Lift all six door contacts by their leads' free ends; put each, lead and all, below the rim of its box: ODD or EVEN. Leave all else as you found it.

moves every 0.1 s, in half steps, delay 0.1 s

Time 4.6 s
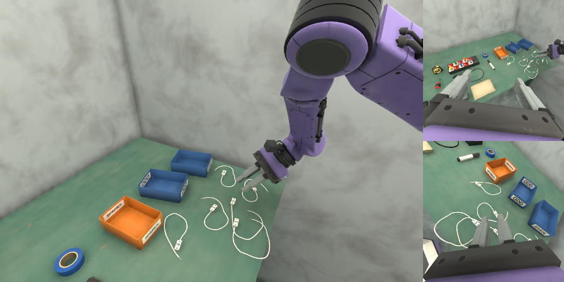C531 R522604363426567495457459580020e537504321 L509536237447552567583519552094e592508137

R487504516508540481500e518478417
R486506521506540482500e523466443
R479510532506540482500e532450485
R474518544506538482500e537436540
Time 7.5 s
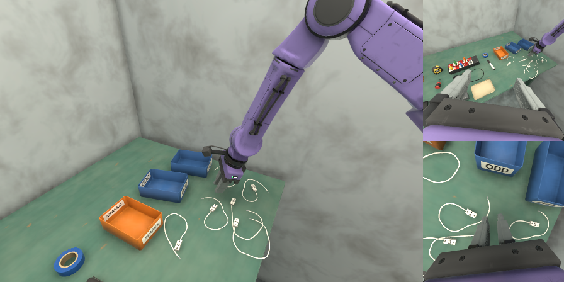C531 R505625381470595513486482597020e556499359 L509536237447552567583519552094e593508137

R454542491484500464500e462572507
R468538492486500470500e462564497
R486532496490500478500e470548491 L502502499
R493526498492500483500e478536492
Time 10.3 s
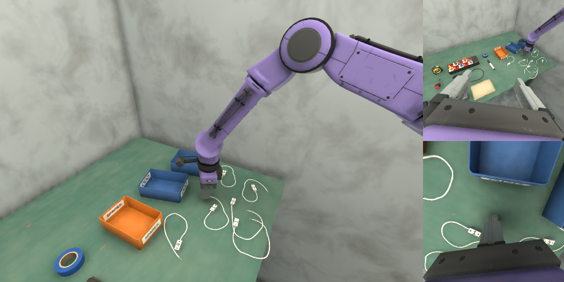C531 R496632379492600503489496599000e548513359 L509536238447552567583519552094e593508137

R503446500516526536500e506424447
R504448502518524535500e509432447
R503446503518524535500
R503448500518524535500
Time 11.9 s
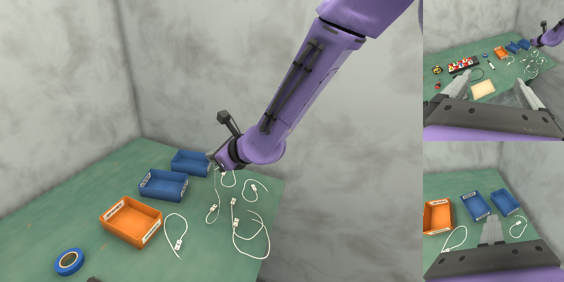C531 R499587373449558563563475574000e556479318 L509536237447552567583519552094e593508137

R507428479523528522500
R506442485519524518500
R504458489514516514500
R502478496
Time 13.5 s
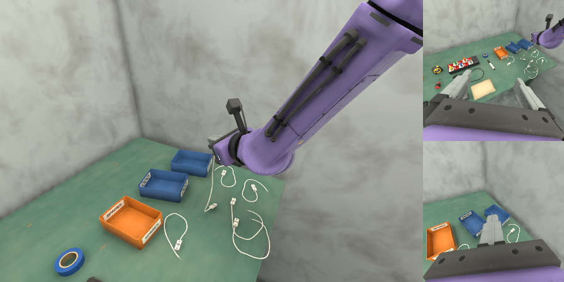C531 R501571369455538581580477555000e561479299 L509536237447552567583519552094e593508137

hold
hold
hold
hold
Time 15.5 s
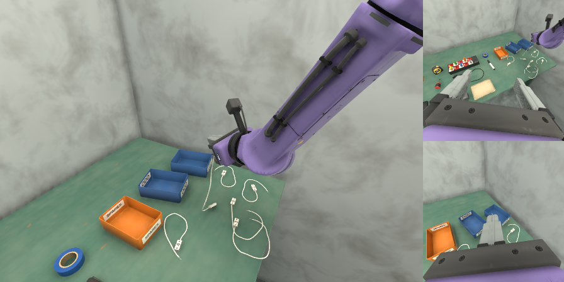C531 R501571369455538581580477555000e561479299 L509536237447552567583519552094e593508137

hold
hold
hold
hold
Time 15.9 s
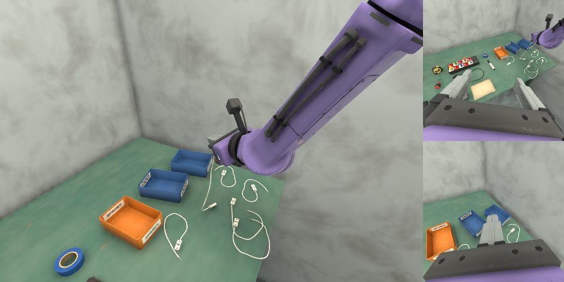C531 R501571369455538581580477555000e561479299 L509536237447552567583519552094e593508137

hold
hold
hold
hold
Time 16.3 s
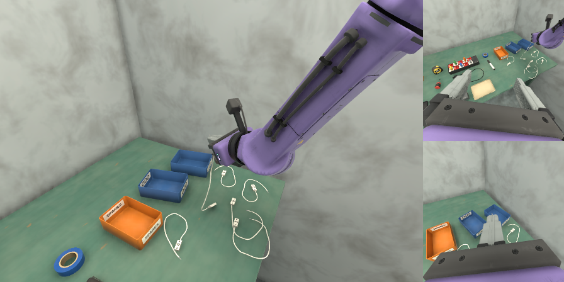C531 R501571369455538581580477555000e561479299 L509536237447552567583519552094e593508137

hold
hold
hold
hold
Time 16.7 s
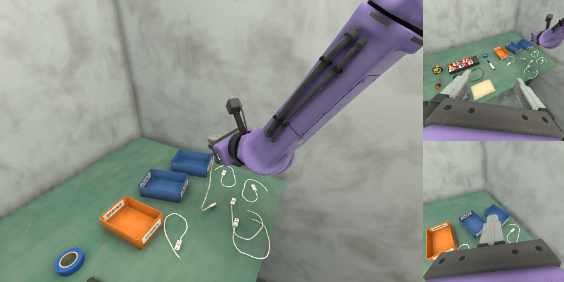C531 R501571369455538581580477555000e561479299 L509536237447552567583519552094e593508137

hold
hold
hold
hold
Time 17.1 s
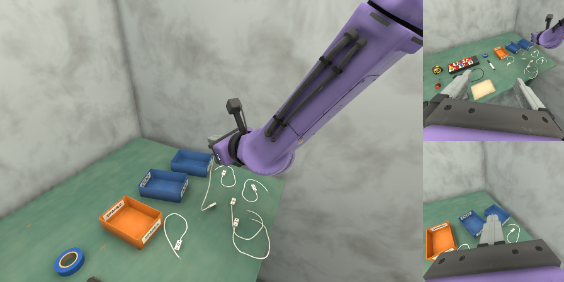C531 R501571369455538581580477555000e561479299 L509536237447552567583519552094e593508137

hold
hold
hold
hold
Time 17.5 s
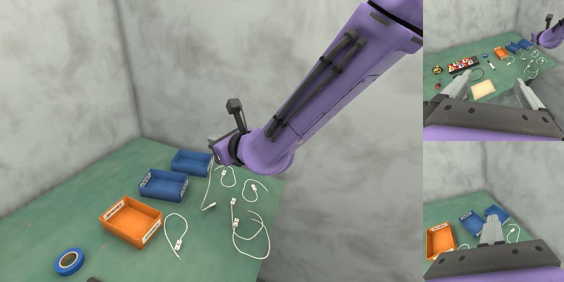C531 R501571369455538581580477555000e561479299 L509536237447552567583519552094e593508137

hold
hold
hold
hold
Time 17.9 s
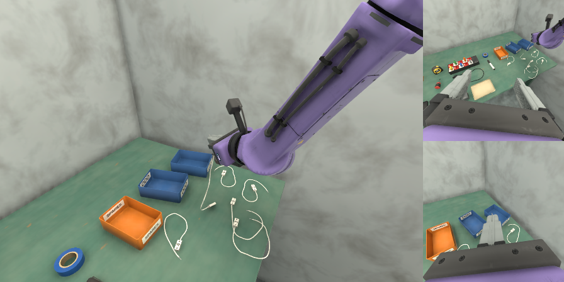C531 R501571369455538581580477555000e561479299 L509536237447552567583519552094e593508137

hold
hold
hold
hold
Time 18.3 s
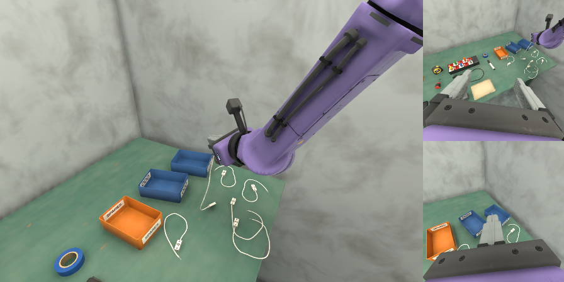C531 R501571369455538581580477555000e561479299 L509536237447552567583519552094e593508137

hold
hold
hold
hold
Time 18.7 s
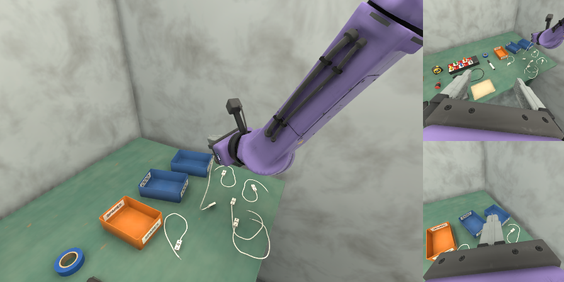C531 R501571369455538581580477555000e561479299 L509536237447552567583519552094e593508137

hold
hold
hold
hold
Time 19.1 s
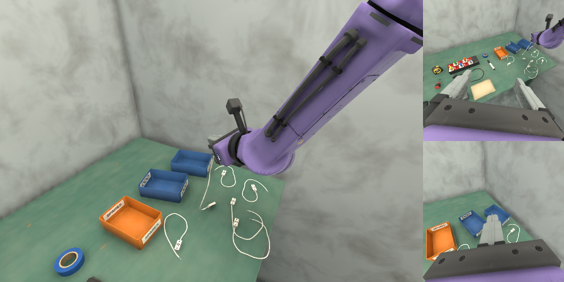C531 R501571369455538581580477555000e561479299 L509536237447552567583519552094e593508137

hold
hold
hold
hold
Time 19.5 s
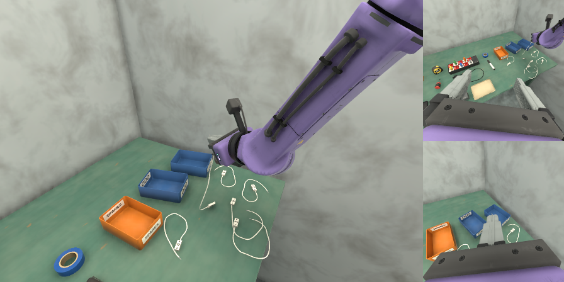C531 R501571369455538581580477555000e561479299 L509536237447552567583519552094e593508137

hold
hold
hold
hold
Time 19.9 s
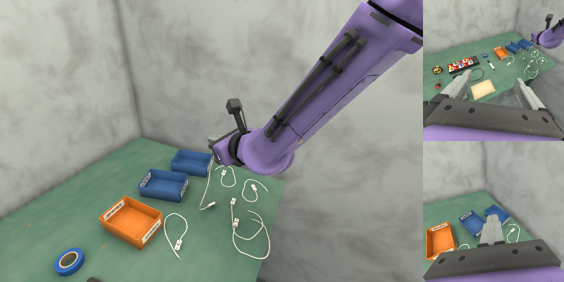C531 R501571369455538581580477555000e561479299 L509536237447552567583519552094e593508137

hold
hold
hold
hold
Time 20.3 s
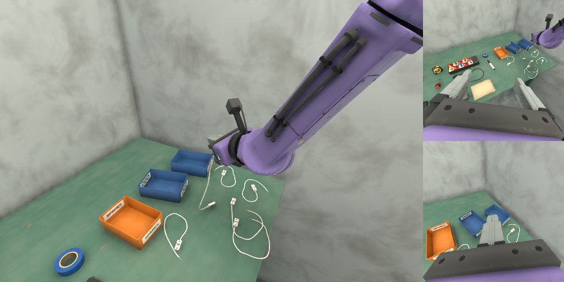C531 R501571369455538581580477555000e561479299 L509536237447552567583519552094e593508137

hold
hold
hold
hold
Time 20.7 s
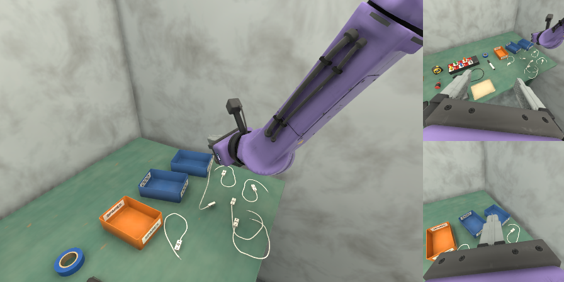C531 R501571369455538581580477555000e561479299 L509536237447552567583519552094e593508137

hold
hold
hold
hold
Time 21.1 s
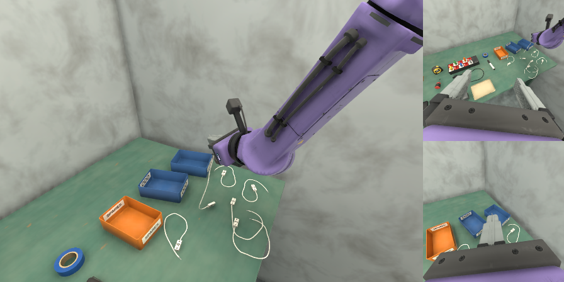C531 R501571369455538581580477555000e561479299 L509536237447552567583519552094e593508137

hold
hold
hold
R498500501
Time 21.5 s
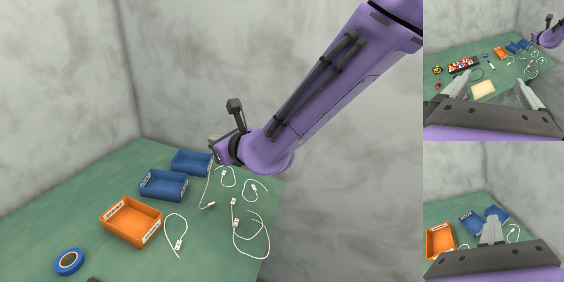C531 R501571369455538581580477555000e561479299 L509536237447552567583519552094e593508137

R500496503
R498484504
R499460506500504500500
R498434507498506501500e556468493
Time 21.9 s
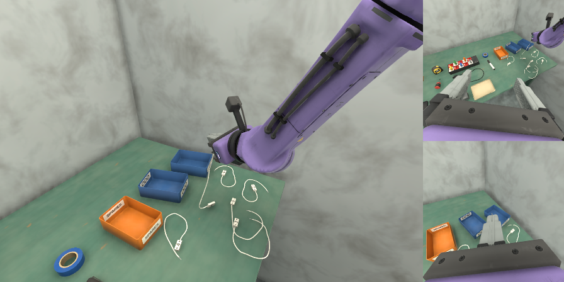C531 R501570369455538581580477555000e561478299 L509536237447552567583519552094e593508137

R493408511497510503500
R486392514497510503500
R471386521497512503500
R457392527497514503500
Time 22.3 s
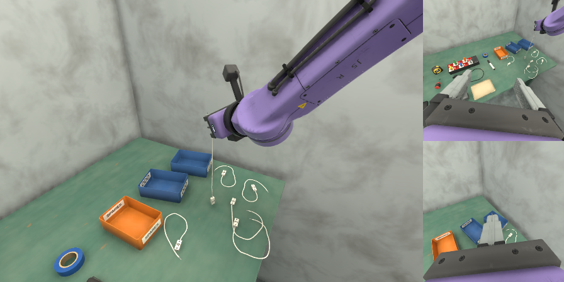C531 R499552371459539583583479551000e571472299 L509536237447552567583519552094e593508137

R447414533497518503500
R441440535497520503500
R428470538494520502500
R417488541495520504500
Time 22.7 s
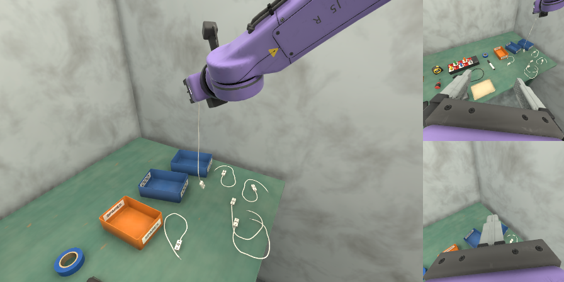C531 R490538377468540586589481542000e574470305 L509536237447552567583519552094e593508137

R408500546495520504500
R404504546495518504500
R407512544495516504500
R413522539495510507500
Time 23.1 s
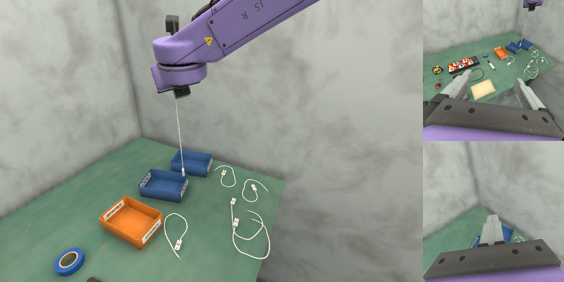C531 R474537385478543587594484532000e560477313 L509536237447552567583519552094e593508137

R415552538493496508500e436560539
R415578538492480509500
R416590536490470510500
R420584534490466510500
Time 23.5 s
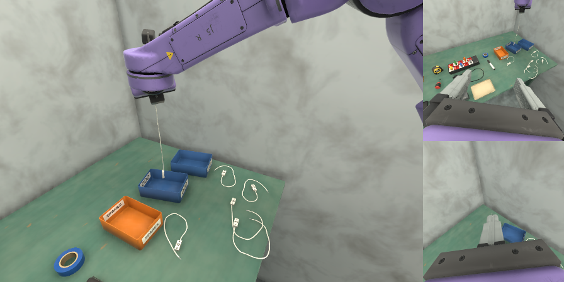C531 R459546391474546585593489535000e548487321 L509536237447552567583519552094e593508137

R425560532491470508500
R429538526492474506500
R429518526494478505500
R429514526495480504500
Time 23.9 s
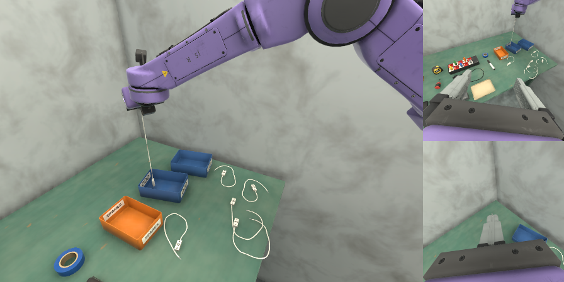C531 R446555397459549577587495549000e543496330 L509536238447552567583519552094e593508137

R440512525495482504500
R458514521495484504500
R467522516495484504500
R470530514497486503500
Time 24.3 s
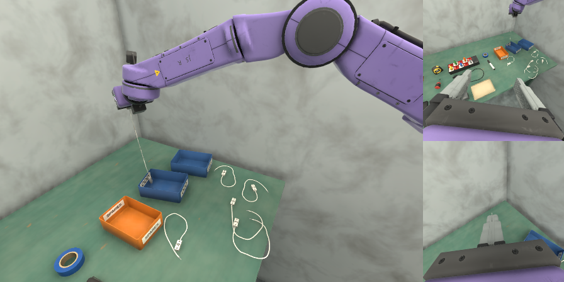C531 R436557401452551571582498557000e540505338 L509536237447552567583519552094e593508137

R472530510497490503500
R479522509
R492514506
R506506501
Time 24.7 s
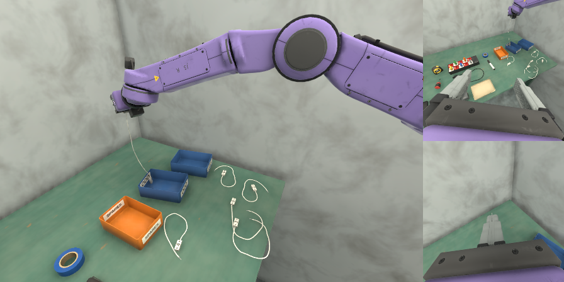C531 R432562403447552567579500562000e538511341 L509536237447552567583519552094e593508137

R519504495500498500500
R534506491500496500500
R556516486499492498500e526430481
R580526482497490497500
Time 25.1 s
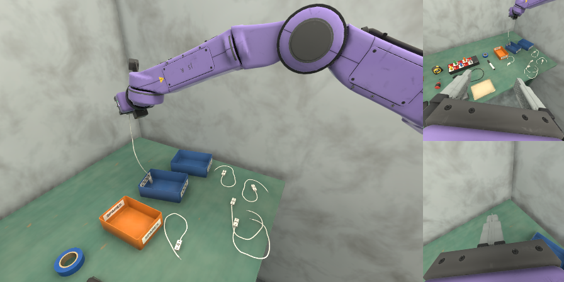C531 R435563403446552566578500563000e539508341 L509536237447552567583519552094e593508137

R602532480497486497500
R616534478497486497500e544416452
R623534481496486495500e558424489
R623538478495486494500e579430541
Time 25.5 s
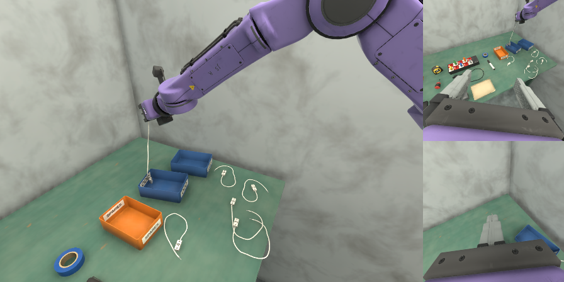C531 R452567399441553561572500569000e545494334 L509536237447552567583519552094e593508137

R622540479496486495500e596442574
R621540475496484495500e602454582
R616538476497484497500e600468576
R610534473497484497500e593476564
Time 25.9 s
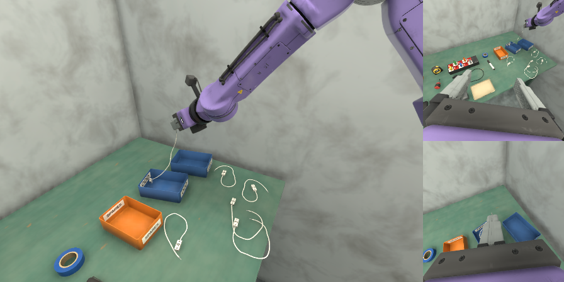C531 R474573396438556555566499575000e560483344 L509536238447552567583519552094e593508137

R586528477497488497500
R560522482497492497500
R534514491499496498500e525492508
Re510494500
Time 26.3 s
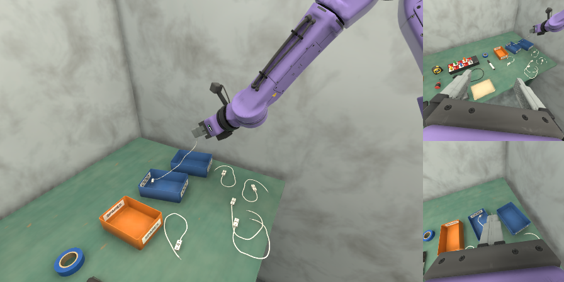C531 R488577392435558550560499580000e573480353 L509536237447552567583519552094e593508137

hold
hold
hold
hold
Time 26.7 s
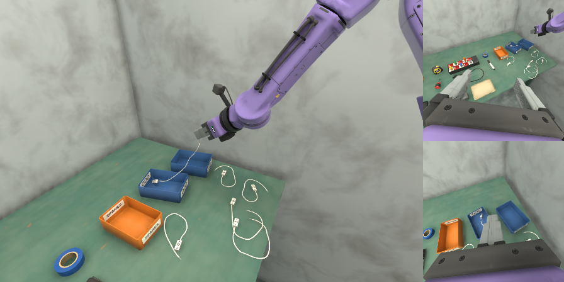C531 R489578392435558549560499580000e574480354 L509536237447552567583519552094e593508137

hold
hold
hold
hold
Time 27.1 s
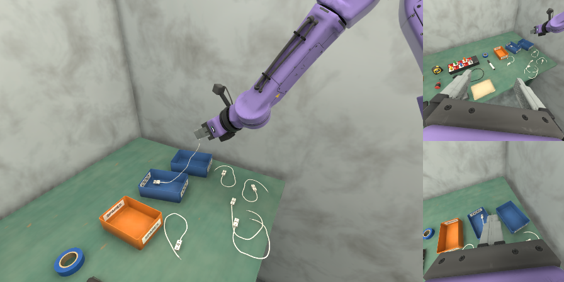C531 R489578392435558549560499580000e574480354 L509536237447552567583519552094e593508137

hold
hold
hold
hold
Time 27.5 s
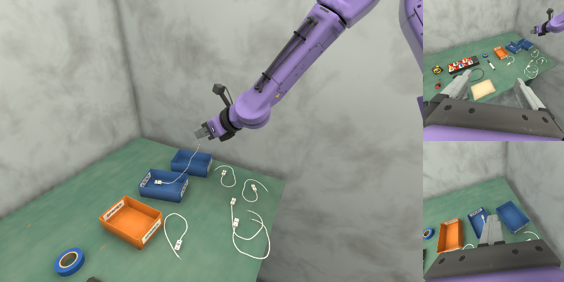C531 R489578392435558549560499580000e574480354 L509536237447552567583519552094e593508137

hold
hold
hold
hold
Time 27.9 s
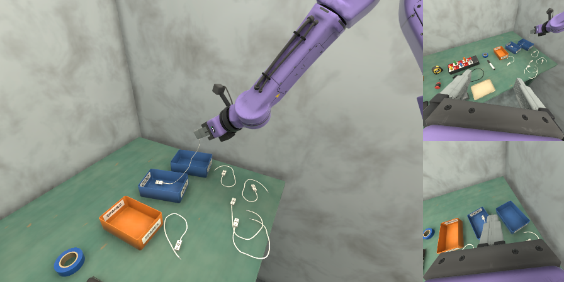C531 R489578392435558549560499580000e574480354 L509536237447552567583519552094e593508137

hold
hold
hold
hold
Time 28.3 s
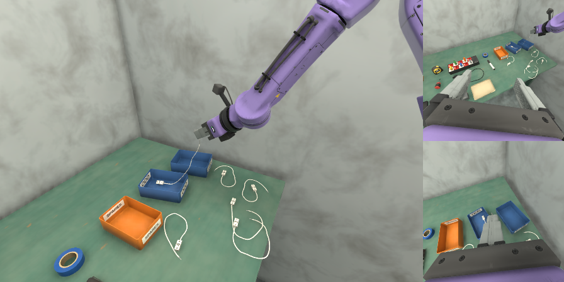C531 R489578392435558549560499580000e574480354 L509536237447552567583519552094e593508137

hold
hold
hold
hold
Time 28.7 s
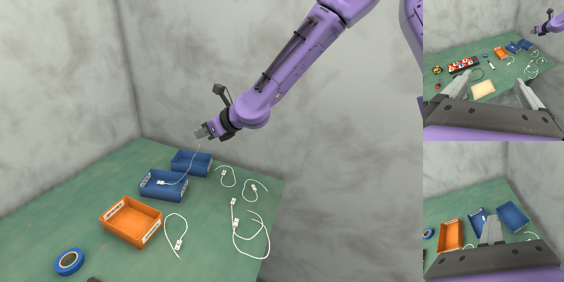C531 R489578392435558549560499580000e574480354 L509536237447552567583519552094e593508137

hold
R490510500500498500500
R477520500500496500500
R452538498500492500500
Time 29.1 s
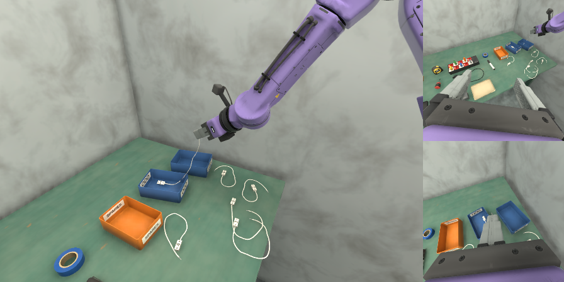C531 R489579392435558549559499580000e574480354 L509536237447552567583519552094e593508137

R429554498498490501500e447548520
R410568493497488500500e434566523
R400576488497486500500e428576519
R401582472499484498500e430580515
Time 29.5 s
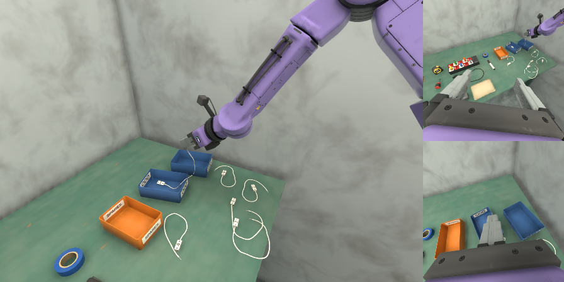C531 R476588391432558544555500584000e566488358 L509536237447552567583519552094e593508137

R408582456499482498500e433580505
R417582438497480500500e437574495
R422580432497480500500e440574486
R415572458499482498500
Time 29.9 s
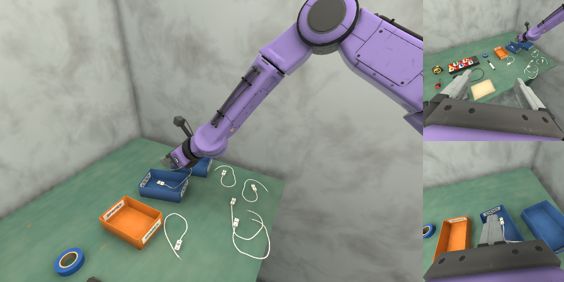C531 R460602384428559537546500589000e553503359 L509536237447552567583519552094e593508137

R404562495499486498500
R399548540500490497500
R413538565499492496500
R477532557497492490500
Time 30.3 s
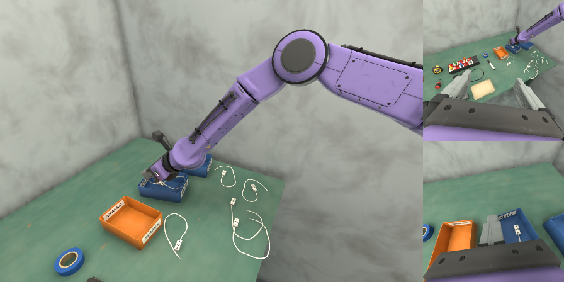C531 R444612384427561531539500592000e543518355 L509536237447552567583519552094e593508137

R539532535493492485500
R563550514492494481500
R544566503492496483500
R517570499494498487500
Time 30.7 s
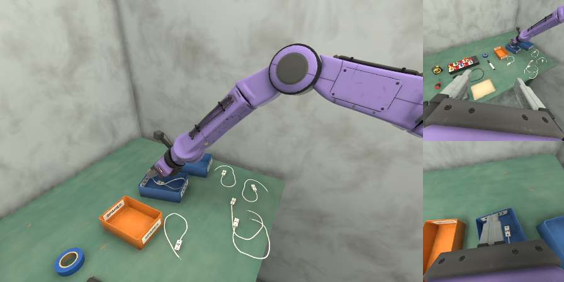C531 R447617390431567527536500593000e543524358 L509536238447552567583519552094e593508137

R503558497495498491500
R499534498
hold
hold
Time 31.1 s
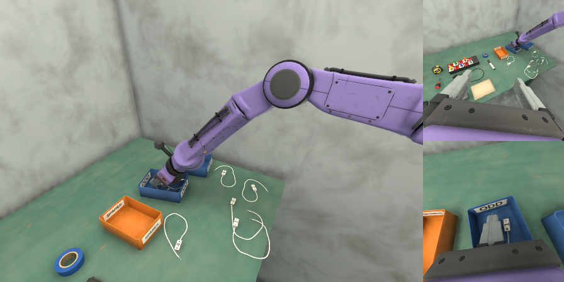C531 R449628390435572524534500594000e542530357 L509536237447552567583519552094e593508137

hold
hold
R498504501502500499520
R500502500
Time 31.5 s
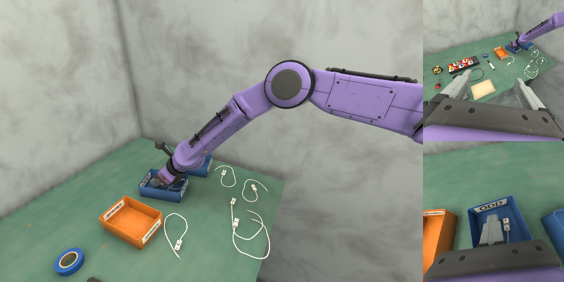C531 R449628390435572524534500594000e542530357 L509536237447552567583519552094e593508137

hold
hold
hold
R506494498
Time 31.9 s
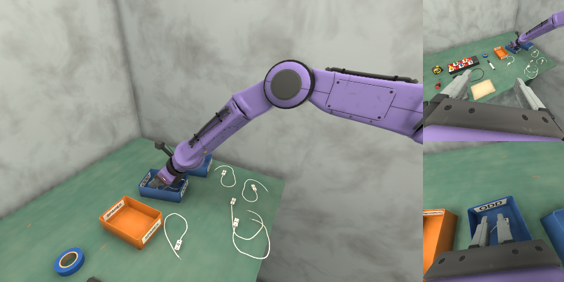C531 R449627390435572524534499594020e541530357 L509536237447552567583519552094e593508137

R515484496
R532464489
R552448481
R571436474e546398519
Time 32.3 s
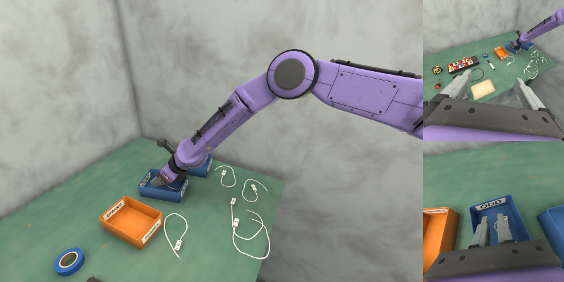C531 R452624389435572524534499594020e543526358 L509536238447552567583519552094e593508137

R587434471e556394519
R599442469e568400520
R604454470e572414522
R603466471e572430519
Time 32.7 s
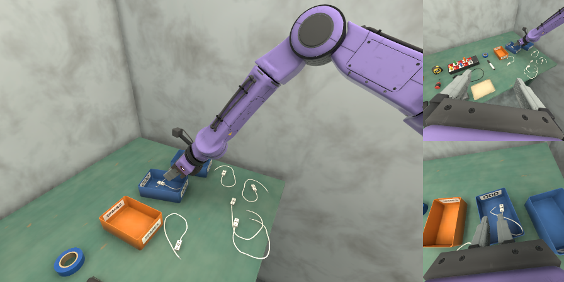C531 R467612384435572524534499594020e552509362 L509536237447552567583519552094e593508137

R594474476e565442514
R572482481e550458508
R548488487e532470502
R525496493e516482497
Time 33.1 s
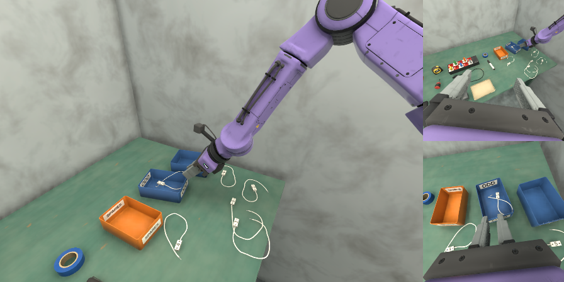C531 R481607380435572524534500594020e564499366 L509536237447552567583519552094e593508137

Re507488497
hold
hold
hold
R495504507497502497480
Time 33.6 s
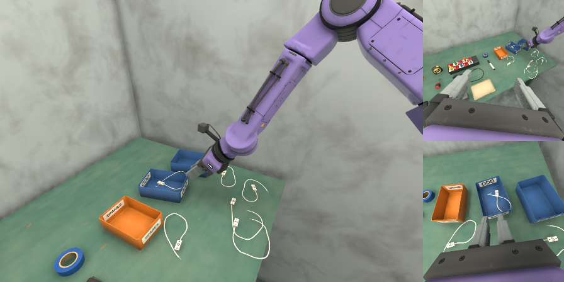C531 R485606379435572524534499594020e566497366 L509536237447552567583519552094e593508137

R487506513496502488500
R473510524492502478500
R464514532489500470500
R455516536487502464500
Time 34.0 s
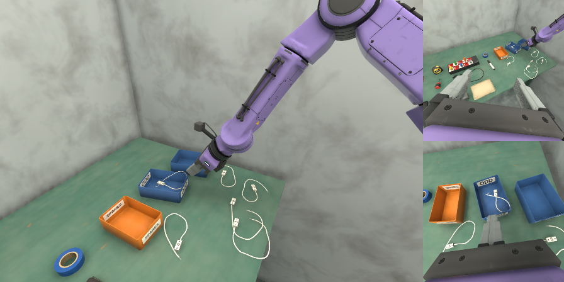C531 R483607381440576523535499594000e562496362 L509536238447552567583519552094e593508137

R450516537484502461500
R448516537483502460500
R450520537483500460500
R455528534486500463500
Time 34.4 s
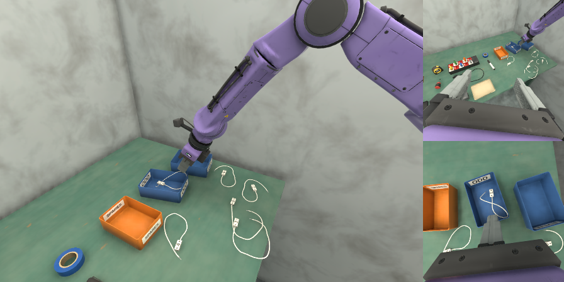C531 R474610388459590516536500593000e546501347 L509536237447552567583519552094e593508137

R462542533488500466500
R476562522492500478500
R490578513
R498582504
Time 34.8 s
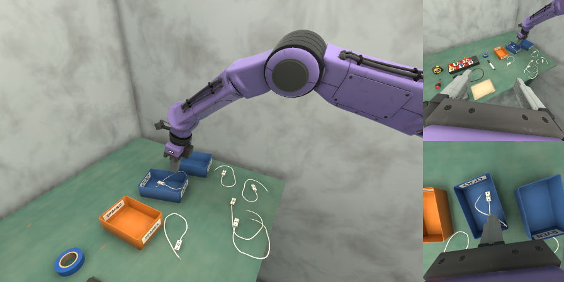C531 R467616393479597509536500593000e537520345 L509536237447552567583519552094e593508137

R501576502
R500560500
R500544500
R498526501
